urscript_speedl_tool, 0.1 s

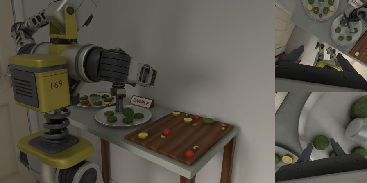R -105 435 1219, 0 100 0, 33 0 -95, 61. L -339 131 1091, 6 99 14, 92 0 -39, 110. Base. Camera 462, 0 27 96, 100 0 0

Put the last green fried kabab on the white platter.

speedl(in_tool([0.095, 0.088, -0.126, 0.00, 0.00, 0.00]), a=5) # right
rq_move(114) # right
speedl(in_tool([0.000, 0.000, 0.000, 0.00, 0.00, 0.00]), a=5) # left
rq_move(0) # left
set_base([0.000, 0.000, 0.00])
